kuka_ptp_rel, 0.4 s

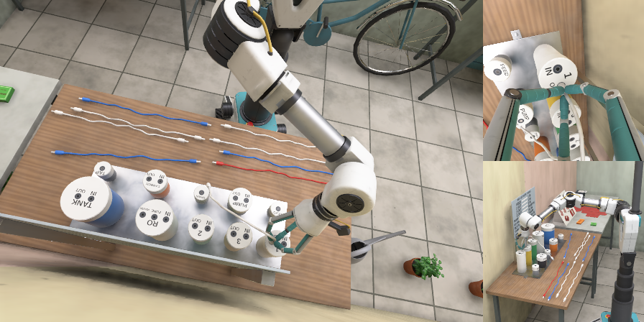R joints 102 15 -116 67 88 -79 112, 766 -164 200, 19 -30 -93, 48 -80 36, 4, tips 0 -5 198, 7 5 200, -10 7 200. Torso joints 369. Base. Camera 809 -358 909, -36 17 -92, 13 98 13

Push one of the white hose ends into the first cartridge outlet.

PTP_REL {A1 0.22, A2 0.21, A3 0.14, A4 0.67, A5 -0.16, A6 -0.22, A7 0.43}
GRIP(29.6)
SET_thumb({thumb_x 0.0, thumb_y -17.4, thumb_z 1.8})
SET_index({index_x 18.7, index_y 10.8, index_z 3.1})
SET_middle({middle_x -17.1, middle_y 9.6, middle_z 3.2})
SET_base({forward 0.4, left -0.1, turn_left 0.00})
